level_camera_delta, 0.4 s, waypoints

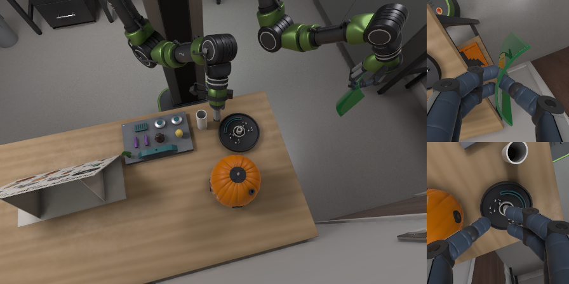R 23 707 385, 6 100 4, 11 -4 99, 18, tips 0 -18 145, 12 17 146, -12 18 146. L 491 661 461, -5 100 1, 96 5 -29, 0, tips 0 7 145, 12 -7 146, -12 -7 146. Base. Camera 959, 0 93 36, 100 -1 0

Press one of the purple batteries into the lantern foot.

R401549498501543496503t500498501i500501501m500501500 L500500500t500492496i500507496m500506497 B500500500
